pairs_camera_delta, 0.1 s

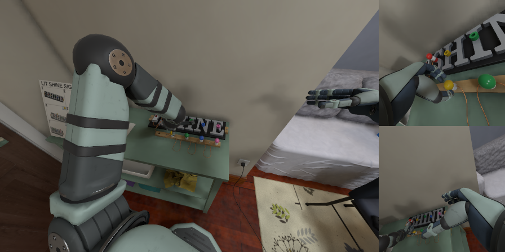R 304 -64 299, -85 -9 51, 50 -42 76, 81, tips 13 -10 103, 18 89 104, 3 90 105, -11 90 102. L -92 28 672, 0 69 72, 40 66 -63, 31, tips 13 -18 104, 20 -62 105, 5 -61 105, -8 -34 55. Base. Camera 558, 0 -69 -72

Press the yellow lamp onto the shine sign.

R: position x=+0 y=+0 z=+0 | L: position x=+0 y=+11 z=+11 rotation rx=+0.0 ry=+0.0 rz=+0.0 grip=-4 thumb thumb_x=+0 thumb_y=-3 thumb_z=+0 index index_x=+0 index_y=+2 index_z=+0 middle middle_x=+0 middle_y=+2 middle_z=+0 ring ring_x=+0 ring_y=+0 ring_z=-1 | base forward=+0 left=+0 turn_left=+0.0
